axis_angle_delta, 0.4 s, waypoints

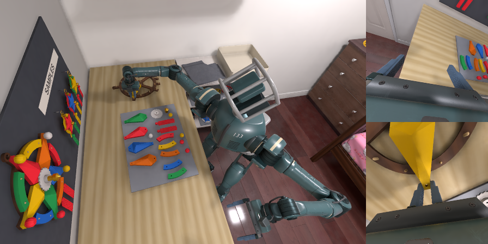R 255 -692 48, -1 1 -100, -70 71 1, 18. L 413 294 213, 63 -45 -64, -49 -86 13, 110. Base. Camera 699 227 1077, -43 -41 -81, -73 68 5

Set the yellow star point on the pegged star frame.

right position: 0.1 0.0 -0.9; rotation: -0.01 0.01 -1.00 0.4; gripper: 1.3
left rotation: 0.16 0.93 -0.33 0.7
base: 0.0 0.0 0.0
